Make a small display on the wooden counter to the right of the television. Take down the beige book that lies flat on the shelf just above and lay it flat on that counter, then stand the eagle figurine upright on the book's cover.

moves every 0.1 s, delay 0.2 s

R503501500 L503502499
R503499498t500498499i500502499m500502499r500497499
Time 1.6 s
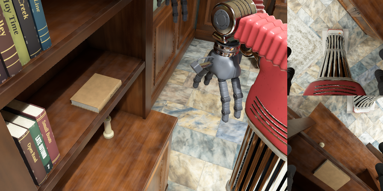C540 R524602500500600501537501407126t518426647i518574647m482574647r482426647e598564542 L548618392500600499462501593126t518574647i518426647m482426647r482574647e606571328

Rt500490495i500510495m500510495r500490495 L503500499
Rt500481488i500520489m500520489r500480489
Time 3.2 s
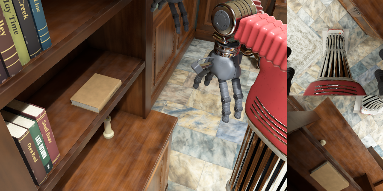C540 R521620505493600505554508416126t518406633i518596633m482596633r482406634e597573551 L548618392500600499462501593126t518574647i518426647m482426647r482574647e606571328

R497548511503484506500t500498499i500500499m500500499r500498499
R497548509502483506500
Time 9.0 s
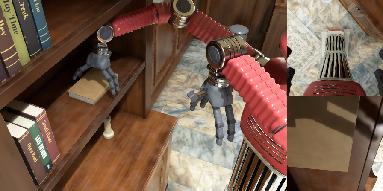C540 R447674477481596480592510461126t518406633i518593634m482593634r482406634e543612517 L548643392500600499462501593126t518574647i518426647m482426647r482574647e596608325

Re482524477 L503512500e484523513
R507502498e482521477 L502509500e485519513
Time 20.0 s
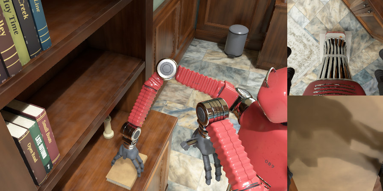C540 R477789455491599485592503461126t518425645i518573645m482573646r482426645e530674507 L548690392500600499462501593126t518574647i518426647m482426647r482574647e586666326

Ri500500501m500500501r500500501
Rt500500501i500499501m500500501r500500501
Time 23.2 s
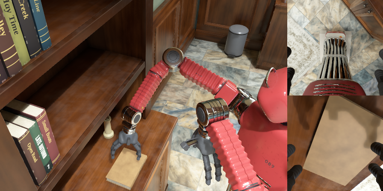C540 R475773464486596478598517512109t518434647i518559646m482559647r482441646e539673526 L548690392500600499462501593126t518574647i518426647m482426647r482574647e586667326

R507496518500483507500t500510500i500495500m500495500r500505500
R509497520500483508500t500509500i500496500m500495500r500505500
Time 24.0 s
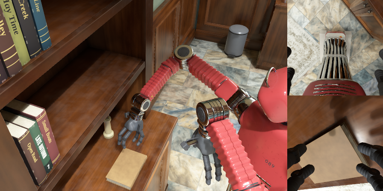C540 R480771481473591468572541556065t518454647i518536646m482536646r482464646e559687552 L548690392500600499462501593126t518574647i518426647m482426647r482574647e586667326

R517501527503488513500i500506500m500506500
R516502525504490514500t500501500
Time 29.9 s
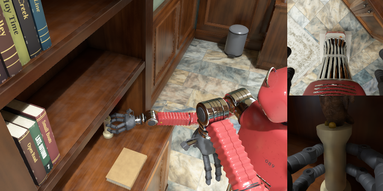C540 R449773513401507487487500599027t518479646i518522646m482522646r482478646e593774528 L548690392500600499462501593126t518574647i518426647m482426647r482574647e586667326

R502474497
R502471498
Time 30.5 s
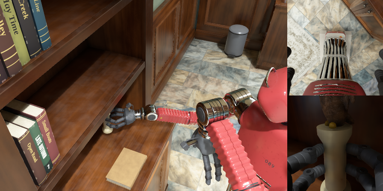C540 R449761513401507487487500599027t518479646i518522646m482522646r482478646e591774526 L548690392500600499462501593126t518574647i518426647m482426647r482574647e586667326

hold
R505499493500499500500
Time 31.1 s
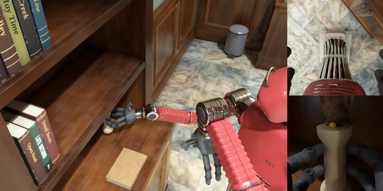C540 R450760511401508486486500599027t518479646i518522646m482522646r482478646e592775526 L548690392500600499462501593126t518574647i518426647m482426647r482574647e586667326

R525498453500491501500
R526499451500491500500
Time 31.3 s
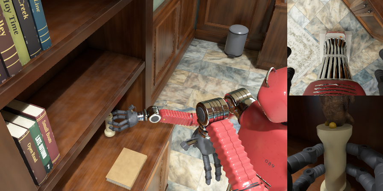C540 R455760501402508480480500598027t518479646i518522646m482522646r482478646e596777523 L548690392500600499462501593126t518574647i518426647m482426647r482574647e586667326

R526498452500491500500
R526499450499491500500
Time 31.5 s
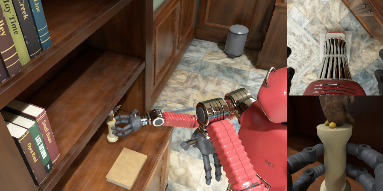C540 R460760491404507474474500596027t518479646i518522646m482522646r482478646e599779521 L548690392500600499462501593126t518574647i518426647m482426647r482574647e586667326

R525499452499491500500
R525499453500492500500e496508480
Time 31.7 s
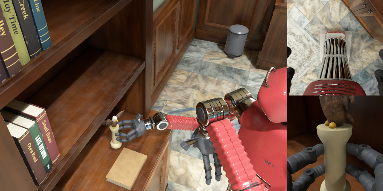C540 R466759480406508467467500595027t518479646i518522646m482522646r482478646e602780519 L548690392500600499462501593126t518574647i518426647m482426647r482574647e586667326

R525500454500492500500e497509478
R520506463500493501500e496504488
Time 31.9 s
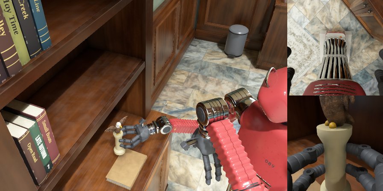C540 R471759470408508462462500592027t518479646i518522646m482522646r482478646e604783515 L548690392500600499462501593126t518574647i518426647m482426647r482574647e586667326

R513514476500495501500
R508516488
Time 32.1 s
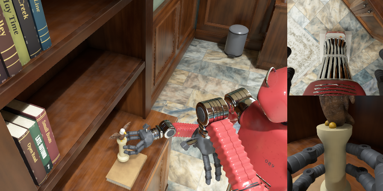C540 R476759460410508457457500590027t518479646i518522646m482522646r482478646e606784511 L548690392500600499462501593126t518574647i518426647m482426647r482574647e586667326

R505513496500499500500
R503507498
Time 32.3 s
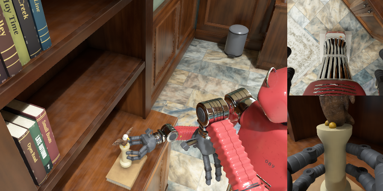C540 R478763456411507454454500589027t518479646i518522646m482522646r482478646e608784511 L548690392500600499462501593126t518574647i518426647m482426647r482574647e586666326

hold
hold
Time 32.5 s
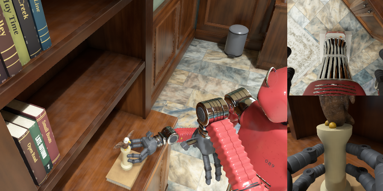C540 R479765456411507454454500589027t518479646i518522646m482522646r482478646e609784511 L548690392500600499462501593126t518574647i518426647m482426647r482574647e586666326

hold
Rt500516494i500477491m500477491r500523491
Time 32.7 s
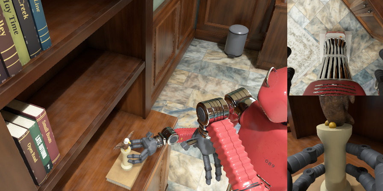C540 R479765456412507454454500589027t518478646i518522646m482522646r482478646e608784511 L548690392500600499462501593126t518574647i518426647m482426647r482574647e586667326

R502500500t499500500i500499500m500499500r500501500
Rt500499500i500501500m500501500r500499500
hold
Rt500500499
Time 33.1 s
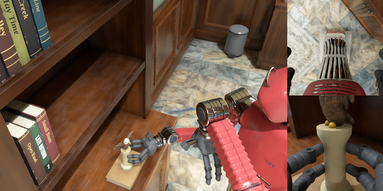C540 R479765456412507454454500589031t518476646i518524646m482524646r482475646e608784511 L548690392500600499462501593126t518574647i518426647m482426647r482574647e586667326

Ri500500499m500500499r500500499
Rt500496500i500504500m500504500r500496500
Rt500490500i500510500m500509500r500491500
Rt500487501i500513501m500513501r500488501
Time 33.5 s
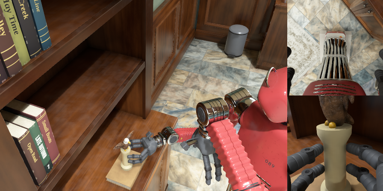C540 R479765456412507454454500589033t518475646i518525646m482525646r482474646e608784511 L548690392500600499462501593126t518574647i518426647m482426647r482574647e586667326

Rt500487500i500513500m500513500r500488500
Rt500489500i500512500m500512500r500488500
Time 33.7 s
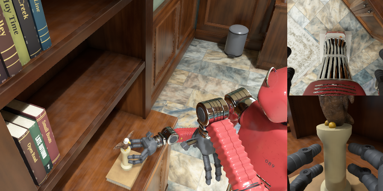C540 R479765456412507454454500589048t518467646i518532646m482532646r482468646e608784511 L548690392500600499462501593126t518574647i518426647m482426647r482574647e586667326

R503500499t500489500i500511500m500511500r500488500
R507500501t500489500i500512500m500512500r500488500
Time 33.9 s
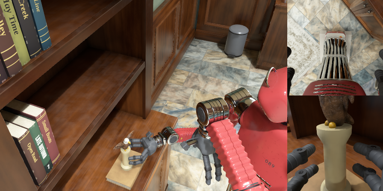C540 R479765456412507454454500589063t518460646i518539646m482539646r482461646e608784511 L548690392500600499462501593126t518574647i518426647m482426647r482574647e586667326

R513499504t500489500i500512500m500512500r500488500
R520499508t500491500i500510500m500510500r500490500
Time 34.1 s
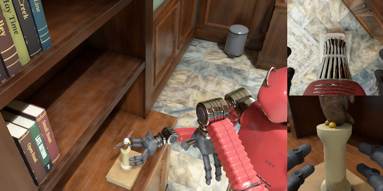C540 R479765456412507454454500589072t518455646i518544647m482544647r482456647e609784511 L548690392500600499462501593126t518574647i518426647m482426647r482574647e586667326

R526498511
R532495514
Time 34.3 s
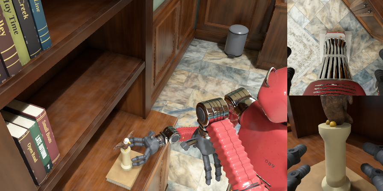C540 R483765458412507454454500589089t518447646i518552647m482552647r482448647e613783514 L548690392500600499462501593126t518574647i518426647m482426647r482574647e586667326

R536493516
R536491517
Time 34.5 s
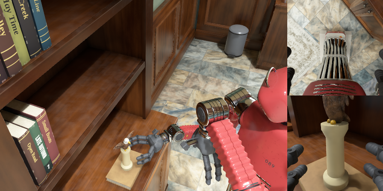C540 R490764462412507454454500589094t518445646i518555647m482555647r482445647e620781517 L548690392500600499462501593126t518574647i518426647m482426647r482574647e586667326

R535491516
R527493511
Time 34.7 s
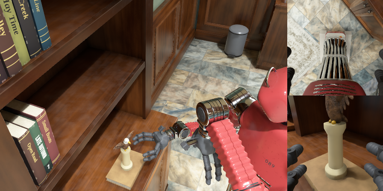C540 R497762466412507454454500589094t518445646i518555647m482555647r482445647e628778522 L548690392500600499462501593126t518574647i518426647m482426647r482574647e586667326

R518496507
R509498503
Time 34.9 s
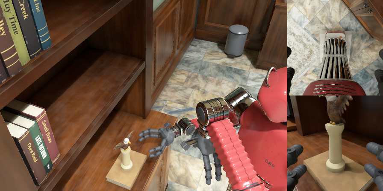C540 R503760469412507454454500589094t518445646i518555647m482555647r482445647e634774525 L548690392500600499462501593126t518574647i518426647m482426647r482574647e586667326

hold
hold
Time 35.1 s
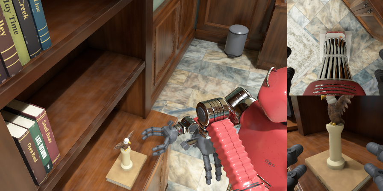C540 R505760470412507454454500589094t518445646i518555647m482555647r482445647e636773526 L548690392500600499462501593126t518574647i518426647m482426647r482574647e586667326

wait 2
R502501500
R502502500
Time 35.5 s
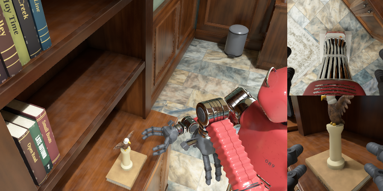C540 R505760470412507454454500589094t518445646i518555647m482555647r482445647e636773526 L548690392500600499462501593126t518574647i518426647m482426647r482574647e586667326

R502502500
hold
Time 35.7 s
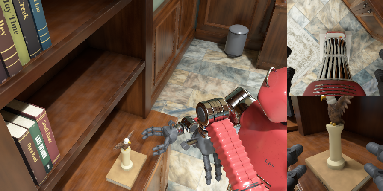C540 R505760470412507454454500589094t518445646i518555647m482555647r482445647e636773526 L548690392500600499462501593126t518574647i518426647m482426647r482574647e586667326

hold
hold
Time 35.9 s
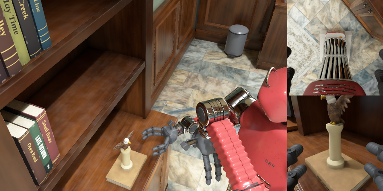C540 R505760470412507454454500589094t518445646i518555647m482555647r482445647e636772526 L548690392500600499462501593126t518574647i518426647m482426647r482574647e586667326

hold
hold
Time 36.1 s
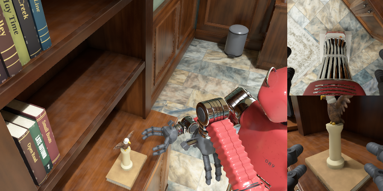C540 R505760470412507454454500589094t518445646i518555647m482555647r482445647e636772526 L548690392500600499462501593126t518574647i518426647m482426647r482574647e586667326

hold
hold
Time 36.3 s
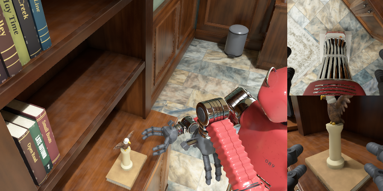C540 R505760470412507454454500589094t518445646i518555647m482555647r482445647e636772526 L548690392500600499462501593126t518574647i518426647m482426647r482574647e586667326

hold
hold
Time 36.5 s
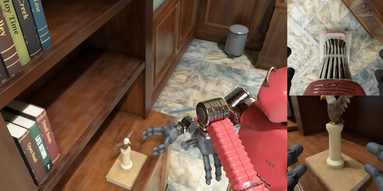C540 R505760470412507454454500589094t518445646i518555647m482555647r482445647e636772526 L548690392500600499462501593126t518574647i518426647m482426647r482574647e586667326

done
